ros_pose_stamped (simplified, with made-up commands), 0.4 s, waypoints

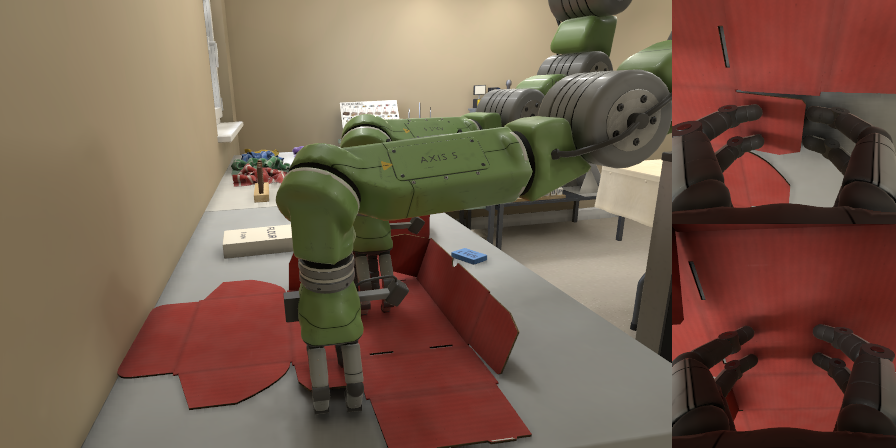R 539 -19 12, 1 0 -100, -1 100 0, 63, tips 19 -40 141, 18 39 141, -18 41 141, -18 -40 141. L 626 191 2, -1 -13 -99, -1 99 -13, 43, tips 18 29 130, 18 -30 130, -18 -30 130, -18 30 130. Base. Camera 666 675 346, -11 -96 -28, -99 12 -4
right_pose: {position: {x: 0.5390, y: -0.0194, z: 0.0122}, orientation: {x: -0.003, y: 1.000, z: 0.001, w: 0.003}}
right_gripper: {position: 0.0628}
right_thumb: {thumb_x: 0.0185, thumb_y: -0.0396, thumb_z: 0.1413}
right_index: {index_x: 0.0184, index_y: 0.0392, index_z: 0.1412}
right_middle: {middle_x: -0.0184, middle_y: 0.0414, middle_z: 0.1413}
right_ring: {ring_x: -0.0184, ring_y: -0.0402, ring_z: 0.1412}
left_pose: {position: {x: 0.6257, y: 0.1907, z: 0.0016}, orientation: {x: 0.003, y: -0.998, z: 0.066, w: 0.005}}
left_gripper: {position: 0.0430}
left_thumb: {thumb_x: 0.0181, thumb_y: 0.0294, thumb_z: 0.1305}
left_index: {index_x: 0.0184, index_y: -0.0296, index_z: 0.1303}
left_middle: {middle_x: -0.0184, middle_y: -0.0296, middle_z: 0.1301}
left_ring: {ring_x: -0.0184, ring_y: 0.0297, ring_z: 0.1303}
base: {forward: 0.0000, left: 0.0000, turn_left: 0.000}

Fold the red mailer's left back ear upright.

right_pose: {position: {x: 0.5358, y: -0.0208, z: -0.0118}, orientation: {x: -0.002, y: 1.000, z: -0.002, w: -0.002}}
right_gripper: {position: 0.0728}
right_thumb: {thumb_x: 0.0185, thumb_y: -0.0376, thumb_z: 0.1413}
right_index: {index_x: 0.0184, index_y: 0.0503, index_z: 0.1439}
right_middle: {middle_x: -0.0184, middle_y: 0.0414, middle_z: 0.1423}
right_ring: {ring_x: -0.0184, ring_y: -0.0388, ring_z: 0.1423}
left_pose: {position: {x: 0.6286, y: 0.1617, z: 0.0182}, orientation: {x: 0.003, y: -0.998, z: 0.066, w: 0.005}}
left_gripper: {position: 0.0431}
left_thumb: {thumb_x: 0.0181, thumb_y: 0.0296, thumb_z: 0.1305}
left_index: {index_x: 0.0184, index_y: -0.0298, index_z: 0.1304}
left_middle: {middle_x: -0.0184, middle_y: -0.0300, middle_z: 0.1304}
left_ring: {ring_x: -0.0184, ring_y: 0.0294, ring_z: 0.1303}
base: {forward: 0.0000, left: -0.0002, turn_left: 0.000}
